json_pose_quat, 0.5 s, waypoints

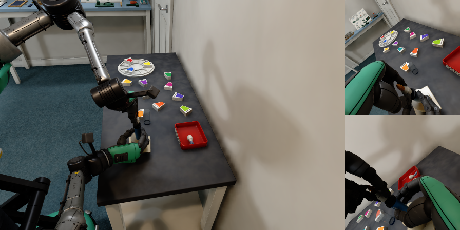R 480 163 879, 33 93 -14, 94 -34 -5, 16, tips 15 30 124, 26 60 125, 6 62 126, -10 43 55, -22 42 51. L 476 173 933, 13 5 -99, -12 -99 -7, 6, tips 17 -30 124, 17 -57 125, 7 -45 63, -10 -43 56, -22 -41 51. Camera 485 -375 1409, 16 75 -65, 98 -17 4
{"right": {"position": [0.480, 0.163, 0.879], "rotation": [0.392, -0.628, -0.418, -0.526], "gripper": 0.016, "thumb": [0.015, 0.030, 0.124], "index": [0.026, 0.060, 0.125], "middle": [0.006, 0.062, 0.126], "ring": [-0.010, 0.043, 0.055], "little": [-0.022, 0.042, 0.051]}, "left": {"position": [0.476, 0.173, 0.933], "rotation": [0.031, -0.995, 0.064, -0.064], "gripper": 0.006, "thumb": [0.017, -0.030, 0.124], "index": [0.017, -0.057, 0.125], "middle": [0.007, -0.045, 0.063], "ring": [-0.010, -0.043, 0.056], "little": [-0.022, -0.041, 0.051]}}

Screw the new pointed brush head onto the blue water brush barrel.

{"right": {"position": [0.480, 0.163, 0.878], "rotation": [0.392, -0.628, -0.419, -0.526], "gripper": 0.001, "thumb": [0.017, 0.057, 0.114], "index": [0.021, 0.042, 0.119], "middle": [0.005, 0.053, 0.122], "ring": [-0.011, 0.042, 0.056]}, "left": {"position": [0.480, 0.175, 0.931], "rotation": [0.008, -0.907, 0.417, -0.060], "gripper": 0.000, "thumb": [0.018, -0.045, 0.119], "index": [0.019, -0.042, 0.120], "ring": [-0.011, -0.043, 0.056], "little": [-0.021, -0.041, 0.051]}}
